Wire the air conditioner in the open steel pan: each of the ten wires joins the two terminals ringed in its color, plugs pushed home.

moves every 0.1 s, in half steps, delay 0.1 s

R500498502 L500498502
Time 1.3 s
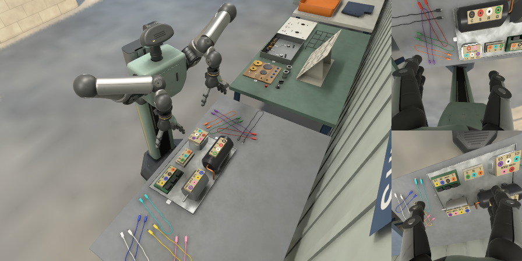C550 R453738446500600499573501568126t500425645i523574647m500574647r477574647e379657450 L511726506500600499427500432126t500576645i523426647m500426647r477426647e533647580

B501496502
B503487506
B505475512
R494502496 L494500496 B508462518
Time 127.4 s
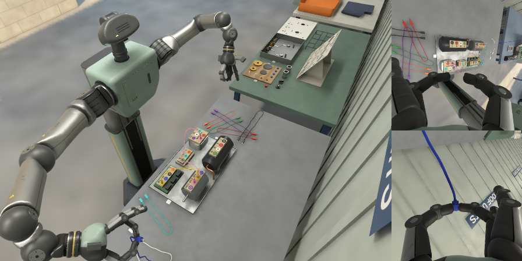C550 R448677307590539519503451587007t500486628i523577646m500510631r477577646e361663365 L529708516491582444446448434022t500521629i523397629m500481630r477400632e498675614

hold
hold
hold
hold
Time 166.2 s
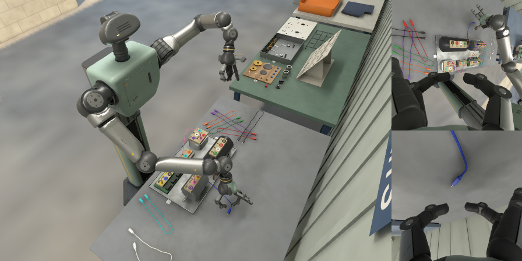C550 R526799380511586451597500522028t500477629i523603629m500522631r477603629e431737411 L529708516491582444446448434022t500521629i523397629m500481630r477400632e498675614

hold
hold
hold
R498510494
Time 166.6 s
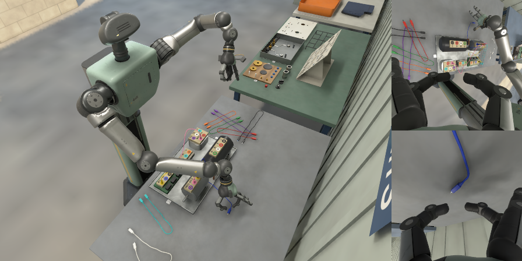C550 R527801380512587452597500525028t500477629i523603629m500522631r477603629e431737411 L529708516491582444446448434022t500521629i523397629m500481630r477400632e498675614

R500522492
R500530492
R500532494
R500532498
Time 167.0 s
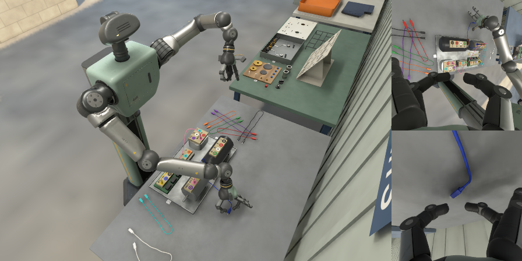C550 R527808378512587452597500525028t500477629i523603629m500522631r477603629e432736412 L529708516491582444446448434022t500521629i523397629m500481630r477400632e498675614

R498530500
R496524500
R496516500t500503500m500498500
R494514500t500506500m500495500
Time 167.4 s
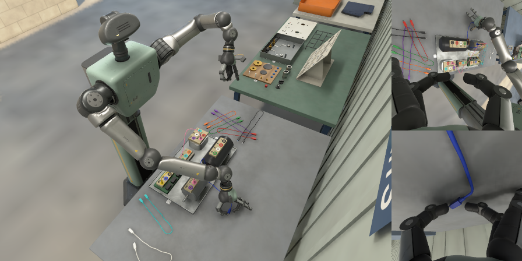C550 R527812378514587452597499525027t500477629i523605627m500522631r477603629e434736413 L529708516491582444446448434022t500521629i523397629m500481630r477400632e498675614

Rm500495500
Rm500495500
Rt500503500m500495500
R496506502m500495500
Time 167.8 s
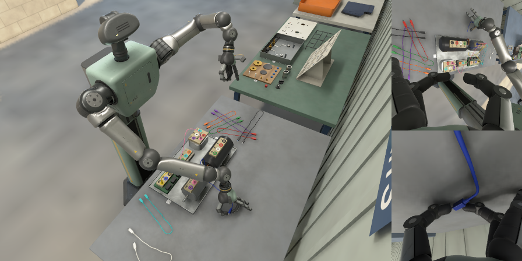C550 R527813378514587453597498525017t500482629i523606626m500516631r477603629e433736413 L529708516491582444446448434022t500521629i523397629m500481630r477400632e498675614

Rt500503500m500495500
Rt500499500m500498499r500499501
Rt500501498i500495505m500496497r500496504
Rt500501498i500493506m500495496r500494505
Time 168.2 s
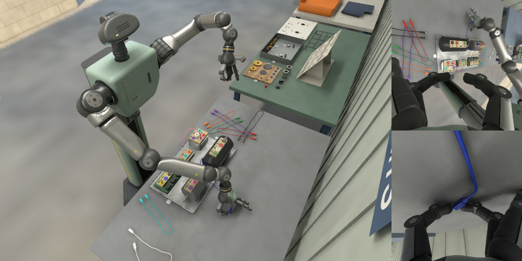C550 R527813378514587453597498525013t500483629i523606626m500513631r477603629e433736413 L529708516491582444446448434022t500521629i523397629m500481630r477400632e498675614

R496504504496498506500i500493507m500496497r500494505
R499498510496488506500t500503499m500496499r500494505
R503494518498478506500r500494505
R507494524498468506500t500503500i500494505r500494505
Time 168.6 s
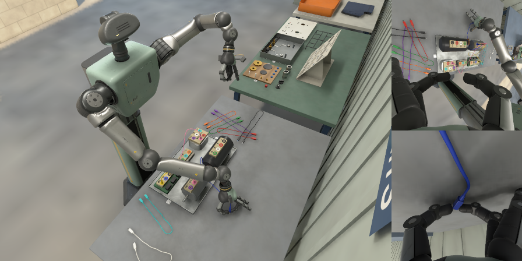C550 R528812380518587453595498532009t500484628i523603629m500510629r477595635e432737412 L529708516491582444446448434022t500521629i523397629m500481630r477400632e498675614

R510496529498460504500t500504499i500494505m500496499r500494504
R510500531498458502500i500494505r500496503
R512502531498456502500i500494505r500497502
R512502529498456502500i500494505m500495498r500497502
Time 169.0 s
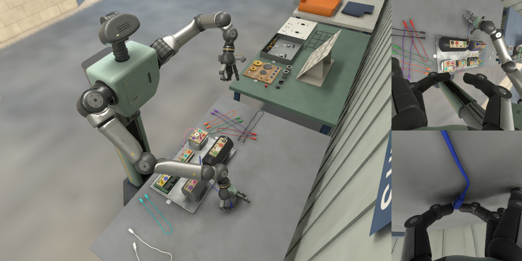C550 R532811386530586460581498558007t500485628i523599633m500510630r477590640e428738409 L529708516491582444446448434022t500521629i523397629m500481630r477400632e498675614

R512502529498458502500t500503499i500494505r500499501
R508504528498464504500i500494505r500499500
R505504522498470504500i500493505
R501510514498480504500i500492506m500494498r500501500
